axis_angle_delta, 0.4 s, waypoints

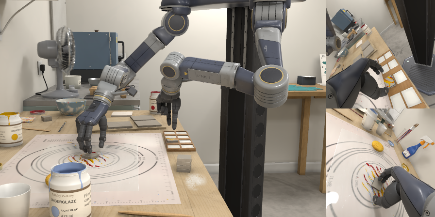R 556 -99 892, 1 0 -100, 97 26 1, 47, tips 15 16 124, 24 77 125, 6 77 125, -10 41 63, -22 39 56. L 280 -27 935, 0 0 -100, 62 78 0, 46, tips 15 -16 124, 24 -77 125, 6 -78 125, -10 -40 66, -21 -39 60. Base. Camera 1186 841 1206, -69 -70 -17, -71 70 0

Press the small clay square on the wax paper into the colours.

right position: -1.0 -0.3 -1.2; rotation: -0.43 0.86 0.27 0.2; gripper: 4.7; thumb: 0.0 0.0 0.0; index: 0.0 0.0 0.0; middle: 0.0 0.0 0.0; ring: 0.0 0.0 0.1; little: 0.0 0.0 0.2
left position: 0.0 0.0 0.0; rotation: 0.98 -0.21 -0.05 0.1; gripper: 4.6; thumb: 0.0 0.0 0.0; index: 0.0 0.0 0.0; middle: 0.0 0.0 0.0; ring: 0.0 0.0 -0.1; little: 0.0 0.0 0.0
base: 0.0 0.0 0.0
